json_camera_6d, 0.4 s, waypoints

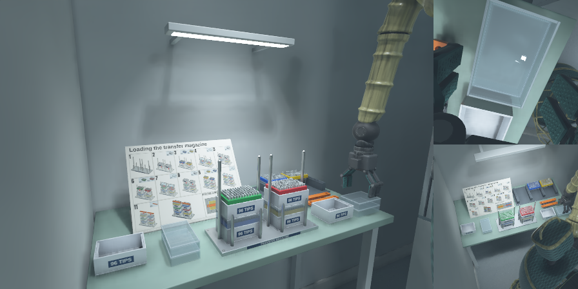R 552 176 914, 1 98 19, 41 17 -90, 98. Base. Camera 423, 0 -98 -18
{"arm": {"position": [0.552, 0.176, 0.914], "rotation": [0.913, -0.086, 0.399, 0.408, 0.166, -0.898], "gripper": 0.098}, "base": [0.000, 0.000, 0.000]}

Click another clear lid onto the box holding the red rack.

{"arm": {"position": [0.554, 0.218, 0.923], "rotation": [0.913, -0.085, 0.399, 0.408, 0.168, -0.898], "gripper": 0.098}, "base": [0.000, 0.000, 0.000]}
